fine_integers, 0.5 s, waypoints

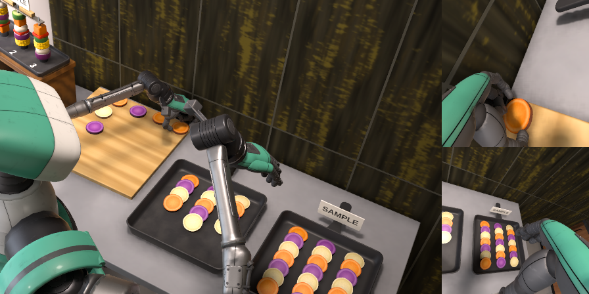R 436 -155 396, 0 0 -100, 100 0 0, 96, tips 15 -12 123, 21 106 124, 4 106 125, -13 107 122, -28 104 102. L 624 402 22, 1 5 -100, -98 18 0, 35, tips 15 -12 114, 16 -81 114, 6 -43 74, -10 -40 66, -21 -39 60. Base. Camera -120 -788 1278, 44 58 -68, 85 -52 10
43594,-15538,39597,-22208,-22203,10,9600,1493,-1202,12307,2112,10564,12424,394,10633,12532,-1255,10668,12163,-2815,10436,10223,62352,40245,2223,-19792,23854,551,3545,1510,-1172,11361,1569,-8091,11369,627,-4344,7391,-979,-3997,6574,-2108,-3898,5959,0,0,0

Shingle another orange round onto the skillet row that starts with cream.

43593,-15540,39602,-22208,-22203,9,9600,1492,-1200,12307,2112,10562,12425,393,10631,12533,-1256,10666,12164,-2815,10434,10224,62350,40309,1273,-19791,23839,543,1721,1609,-1867,11046,1641,-7430,10945,627,-4344,7062,-976,-4014,6220,-2126,-3899,5594,4,3,-2
